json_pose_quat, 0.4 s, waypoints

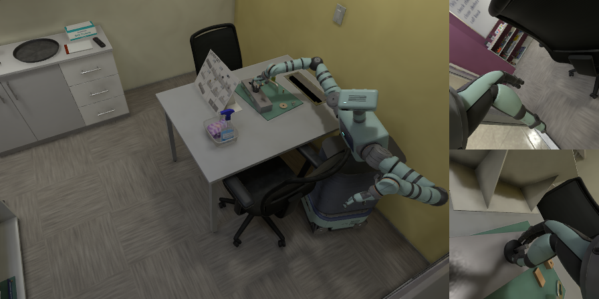R 557 -597 96, 0 0 -100, 77 -64 0, 27, tips 13 20 105, 20 59 106, 5 60 105. L 326 455 175, 0 0 -100, -100 0 0, 81, tips 13 10 103, 18 -89 104, 3 -89 105. Base. Camera 1088 1104 1440, -12 -65 -75, -99 16 2
{"right": {"position": [0.557, -0.597, 0.096], "rotation": [0.001, -0.906, -0.424, 0.000], "gripper": 0.027, "thumb": [0.013, 0.020, 0.105], "index": [0.020, 0.059, 0.106], "middle": [0.005, 0.060, 0.105]}, "left": {"position": [0.326, 0.455, 0.175], "rotation": [0.002, -0.707, 0.707, -0.001], "gripper": 0.081, "thumb": [0.013, 0.010, 0.103], "index": [0.018, -0.089, 0.104], "middle": [0.003, -0.089, 0.105]}, "base": [0.000, 0.000, 0.000]}

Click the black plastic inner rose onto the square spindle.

{"right": {"position": [0.557, -0.597, 0.086], "gripper": 0.026, "thumb": [0.012, 0.020, 0.105], "index": [0.020, 0.059, 0.105], "middle": [0.005, 0.059, 0.105]}, "left": {"rotation": [0.002, -0.707, 0.707, 0.000]}}
